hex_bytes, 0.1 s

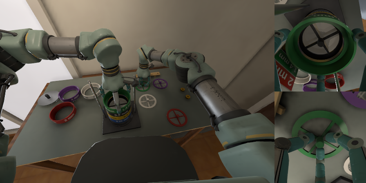R 41 506 544, 0 100 0, 24 0 -97, 26, tips 0 -21 146, 18 10 147, -19 11 146. L -93 363 294, 0 100 0, 25 0 -97, 119, tips 0 69 148, 58 -32 147, -59 -32 148. Base. Head -3 47. Camera 538, 0 73 68, 100 0 0

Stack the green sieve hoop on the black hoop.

800800800800800800DFA8008188007EA7F78088177F680080080080080080080027A8008327FA8427DF7FA7BD7D97F9800800800800800
